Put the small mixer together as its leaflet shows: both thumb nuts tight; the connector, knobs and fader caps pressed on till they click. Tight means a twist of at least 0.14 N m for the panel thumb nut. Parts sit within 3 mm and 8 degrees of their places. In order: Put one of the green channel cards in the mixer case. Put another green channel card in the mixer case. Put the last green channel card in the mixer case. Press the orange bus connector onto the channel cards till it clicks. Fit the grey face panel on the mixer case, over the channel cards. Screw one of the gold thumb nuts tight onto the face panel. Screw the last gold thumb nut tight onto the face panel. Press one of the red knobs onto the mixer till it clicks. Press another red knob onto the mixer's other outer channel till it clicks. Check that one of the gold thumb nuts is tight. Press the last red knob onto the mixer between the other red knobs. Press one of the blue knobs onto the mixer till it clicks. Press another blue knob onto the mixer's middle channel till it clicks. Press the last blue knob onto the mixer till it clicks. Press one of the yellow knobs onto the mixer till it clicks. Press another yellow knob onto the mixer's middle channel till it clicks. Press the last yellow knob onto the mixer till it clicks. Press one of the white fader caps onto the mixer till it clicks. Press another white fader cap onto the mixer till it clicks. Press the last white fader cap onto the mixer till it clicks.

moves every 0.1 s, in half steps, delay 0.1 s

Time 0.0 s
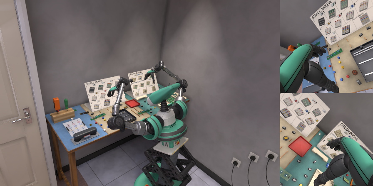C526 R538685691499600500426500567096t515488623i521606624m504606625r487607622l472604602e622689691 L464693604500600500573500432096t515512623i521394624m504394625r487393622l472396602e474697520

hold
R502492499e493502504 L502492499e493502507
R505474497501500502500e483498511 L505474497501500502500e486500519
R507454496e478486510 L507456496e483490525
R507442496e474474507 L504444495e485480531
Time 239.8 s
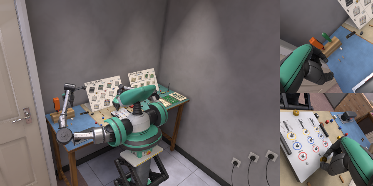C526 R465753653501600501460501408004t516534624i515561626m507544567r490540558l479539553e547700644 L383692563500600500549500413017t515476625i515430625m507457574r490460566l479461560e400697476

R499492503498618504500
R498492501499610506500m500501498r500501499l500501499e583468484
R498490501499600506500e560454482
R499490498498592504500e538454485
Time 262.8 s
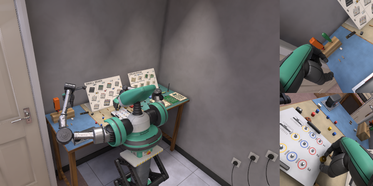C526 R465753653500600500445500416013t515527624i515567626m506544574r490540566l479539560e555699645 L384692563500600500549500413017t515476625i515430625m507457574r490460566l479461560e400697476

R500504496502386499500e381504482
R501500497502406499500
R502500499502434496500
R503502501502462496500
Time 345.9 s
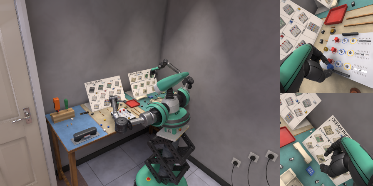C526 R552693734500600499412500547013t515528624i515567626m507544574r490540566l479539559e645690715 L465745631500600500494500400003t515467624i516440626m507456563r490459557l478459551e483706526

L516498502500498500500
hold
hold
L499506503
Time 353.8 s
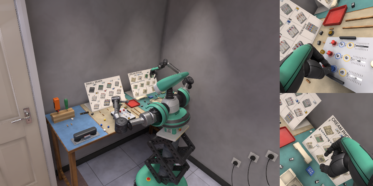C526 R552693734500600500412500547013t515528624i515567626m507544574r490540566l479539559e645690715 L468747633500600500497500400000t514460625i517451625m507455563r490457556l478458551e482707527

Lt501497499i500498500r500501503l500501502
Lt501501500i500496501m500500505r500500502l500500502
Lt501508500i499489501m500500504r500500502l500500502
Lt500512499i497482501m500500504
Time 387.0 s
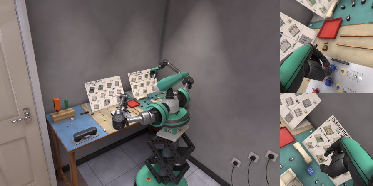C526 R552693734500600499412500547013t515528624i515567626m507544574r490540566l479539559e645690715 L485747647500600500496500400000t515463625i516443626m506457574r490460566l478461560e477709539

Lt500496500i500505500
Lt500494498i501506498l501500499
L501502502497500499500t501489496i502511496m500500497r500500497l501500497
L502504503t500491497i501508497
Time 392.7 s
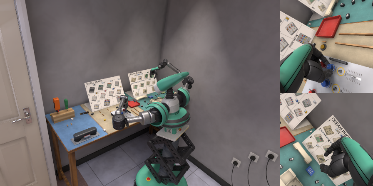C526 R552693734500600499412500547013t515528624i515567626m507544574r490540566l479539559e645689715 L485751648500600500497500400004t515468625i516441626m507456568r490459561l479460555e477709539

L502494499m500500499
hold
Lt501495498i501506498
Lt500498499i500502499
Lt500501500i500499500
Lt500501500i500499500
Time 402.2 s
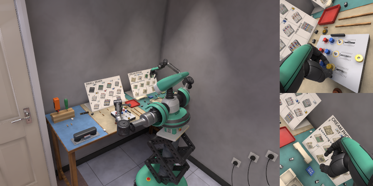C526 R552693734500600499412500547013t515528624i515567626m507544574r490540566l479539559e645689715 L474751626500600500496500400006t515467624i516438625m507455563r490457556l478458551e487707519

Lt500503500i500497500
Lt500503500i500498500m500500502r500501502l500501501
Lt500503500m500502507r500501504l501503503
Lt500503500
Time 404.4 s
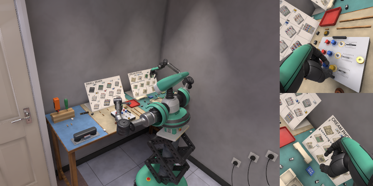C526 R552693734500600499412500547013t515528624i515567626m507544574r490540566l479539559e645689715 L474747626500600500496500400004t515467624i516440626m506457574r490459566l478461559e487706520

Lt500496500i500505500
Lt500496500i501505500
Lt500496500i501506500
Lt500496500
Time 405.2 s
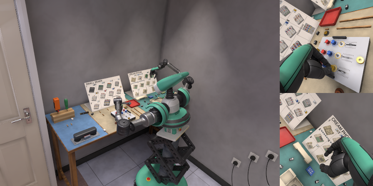C526 R552693734500600500412500547013t515528624i515567626m507544574r490540566l479539559e645689715 L474747626500600500496500400000t515460624i517448626m506457574r490459565l478461559e487706520

L500512500m500500497l501500497
L502512499m500500497r500500497
L502514499t501494499i501507498m500500497l500499498
L502520499t501491498i501510497m500500497r500499498
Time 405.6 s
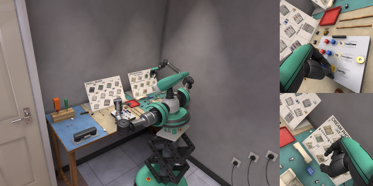C526 R552693734500600500412500547013t515528624i515567626m507544574r490540566l479539559e645689715 L474748627500600500496500400000t515460624i517449625m507457570r490459562l479461556e487706520

L502524499t502490497i502511496m500500497r500499497l500499498
L500524500t502489496i502511496m500500497l500499498
L499522498t502488496i502512495m500500497r500499497l500499498
L499514498
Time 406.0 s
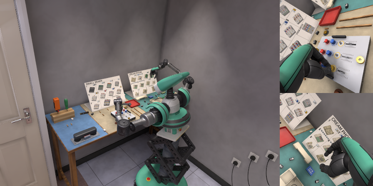C526 R552693734500600500412500547013t515528624i515567626m507544574r490540566l479539559e645689715 L474749627500600501496501400000t514460624i517449625m507457566r490458559l478459554e487706520

L499506498m500499498r500499498l500499498
L500498500
L500492500
L500488500m500499499r500499499
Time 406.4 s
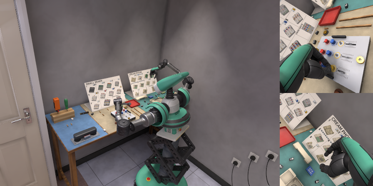C526 R552693734500600499412500547013t515528624i515567626m507544574r490540566l479539559e645690715 L474749627500600500496500400000t515460624i517449625m507456564r490457557l478458552e487706520

L502488499t501492497i501509497
L502492499t501495498i501506498
Lt501494498i501507498m500501501r500501501l501501501
Lt501493498i501508497
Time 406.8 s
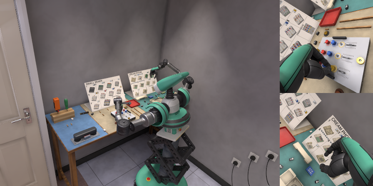C526 R552693734500600500412500547013t515528624i515567626m507544574r490540566l479539559e645689715 L474747627500600500496500400000t514460624i517449625m507455563r490457556l478458551e487706520

Lt501491497i501509497
Lt502490496i502510496m500499499r499499499l500499499
Lt501492497i501508497m500499500r499500500l500499500
Lt501501499i500499499m500501504r500502502l501501502
Lt501510500i499487500m500500506r500501504l500501505
Lt500513500i498484500m500502508r500501507l500501504
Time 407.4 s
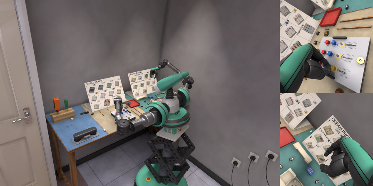C526 R552693734500600500412500547013t515528624i515567626m507544574r490540566l479539559e645689715 L474747627500600500496500400000t514460624i517449625m507455565r490458558l479459552e486706520

Lm500502505
Lm500501504r500501505l500500502
Lr500500502
Lr500500501
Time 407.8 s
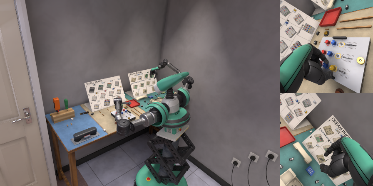C526 R552693734500600499412500547013t515528624i515567626m507544574r490540566l479539559e645689715 L474747627500600500496500400012t514473624i515434625m507458573r490460565l478460557e486706520

L500504500l500500501
L502512499
L501520497499502503500
L501522497l501501501
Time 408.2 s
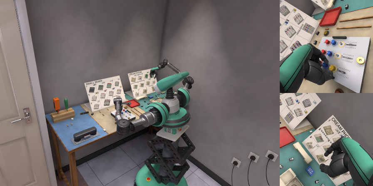C526 R552693734500600499412500547013t515528624i515567626m507544574r490540566l479539559e645689715 L474748627500600500496500400013t514473624i515433625m507457574r490460566l478460558e487706520

L500518500500500500500
hold
Lt500501501
hold
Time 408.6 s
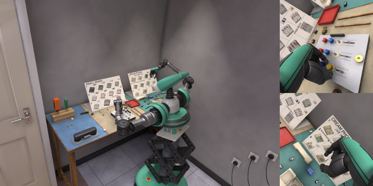C526 R552693734500600499412500547013t515528624i515567626m507544574r490540566l479539559e645689715 L474751627500600500496500400011t515472624i515433625m507457574r490460566l479461559e487707520

hold
Lt499499500i500502500
Lt499496500i500504500
hold
Lt499496500i500504500
Lt500496500i500504500
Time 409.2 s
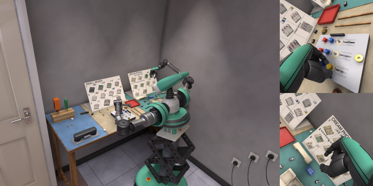C526 R552693734500600499412500547013t515528624i515567626m507544574r490540566l479539559e645689715 L474751626500600500496500400006t515468624i515437625m507457574r490460566l479461559e487707520

Lt500498500i500504500
Lt500499500i500501500
Lt501495498i501505498m500499499r500500499l500500499
Lt501494498i501506498m500500497r500500497l500500497
L500498500t501493498i501506498
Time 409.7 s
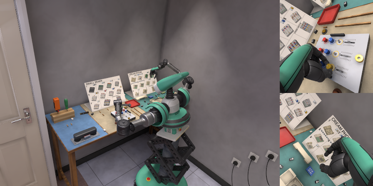C526 R552693734500600499412500547013t515528624i515567626m507544574r490540566l479539559e645689715 L474751626500600500496500400004t515467624i516439625m507457573r490460565l479460559e487707520

L500494500m500500497r500500497l501500498
L500490500m500500497r500500497l501499498
L500488500m500500497l500499498
hold
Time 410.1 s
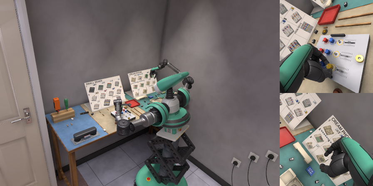C526 R552693734500600499412500547013t515528624i515567626m507544574r490540566l479539559e645689715 L474750626500600500496500400003t515466624i516439625m507457569r490460562l479460555e487707520

Lm500499498r500499498l500500499
L502494499
hold
hold
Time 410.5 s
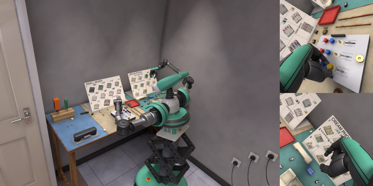C526 R552693734500600499412500547013t515528624i515567626m507544574r490540566l479539559e645689715 L474750626500600500496500400004t515466624i516439625m507456567r490459560l478460554e487707520

Lt500497499i500503499
Lt500501500i500501500
Li500499500
Lt500502500i500498500
Lt500506500i499494500m500500502r500500502l500500502
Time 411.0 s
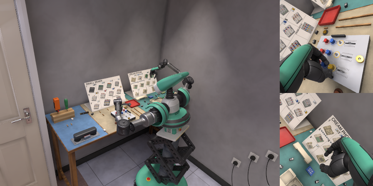C526 R552693734500600500412500547013t515528624i515567626m507544574r490540566l479539559e645689715 L474749626500600500496500400004t515467624i515439625m507456567r490459559l478460554e487707520

Lt500507500r500500503l501502503
Li500496500r500500503
Lm499500502r500500503l501501503
Li500499500l500500502
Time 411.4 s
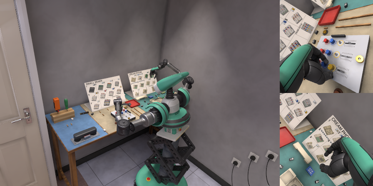C526 R552693734500600499412500547013t515528624i515567626m507544574r490540566l479539559e645689715 L474749626500600500496500400014t515474624i515433625m507456569r490459562l479461557e487707520

Lm500500502r500500502
Lm500500502r500500502l500500501
Lm500500502
L501494502m500500502r500501501
L505484504m500500502
L519478514500494500500
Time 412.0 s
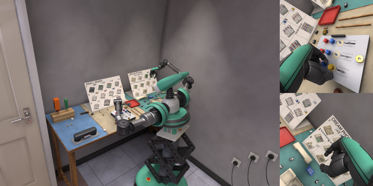C526 R552693734500600499412500547013t515528624i515567626m507544574r490540566l479539559e645689715 L474749627500600500496500400015t515474624i515432625m506456573r490460566l479461559e486706520

L543478529500488500500
L568484549500480500500m500500501
L587490565500474500500e465500561
L600496573500470500500e457502580
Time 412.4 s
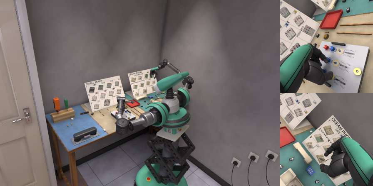C526 R552693734500600500412500547013t515528624i515567626m507544574r490540566l479539559e645689715 L481745632500600500504500400015t515474624i515432625m506456574r490460566l479461559e484707524

L608498578501470502500e453502604
L609500577502468499500
L610498579502468499500
L608500578502466499500
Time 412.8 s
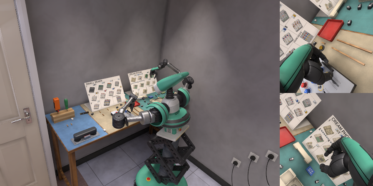C526 R552693734500600500412500547013t515528624i515567626m507544574r490540566l479539559e645689715 L502745647500600499524500403015t515474624i515432625m506456574r490460566l479461559e475707544

L608500578500468500500e501492678
L609500577500468500500e525486682
L610498579500468500500e542486675
L612498577502468499500e565490667
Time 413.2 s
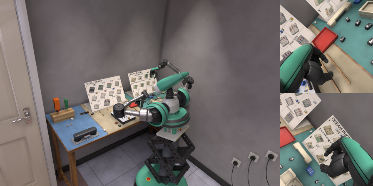C526 R552693734500600500412500547013t515528624i515567626m507544574r490540566l479539559e645689715 L523745662500600499545499411015t515474624i515432625m506456574r490460566l479461559e474706579

L611500576500468500500e583476654
L610500574501468502500e598452637
L608500575501470502500e612426618
L597506568502472499500e609434591
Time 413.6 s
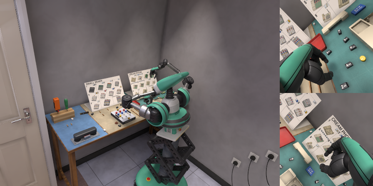C526 R552693734500600500412500547013t515528624i515567626m507544574r490540566l479539559e645689715 L545745678500600499564499424015t515474624i515432625m506456574r490460566l479461559e490701611

L579516556502478499500e594470568
L554524536502484499500e564506544
L527528516e531524523
L508522505e507524507
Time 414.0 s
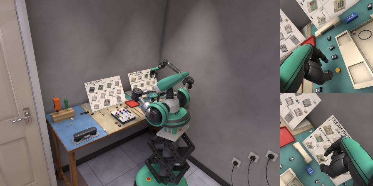C526 R552693734500600499412500547013t515528624i515567626m507544574r490540566l479539559e645690715 L561749689499600499576500435015t515474624i515432625m506456574r490460566l479461559e509694626

hold
hold
hold
hold
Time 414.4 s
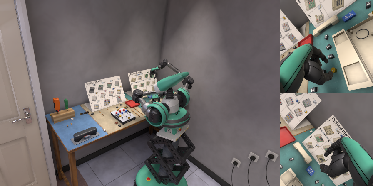C526 R552693734500600499412500547013t515528624i515567626m507544574r490540566l479539559e645690715 L562751690500600500577500436015t515474624i515432625m506456574r490460566l479461559e510697627

L499502498500496500500
L500508496500494500500
L500516493500492500500
L500524493502492499500
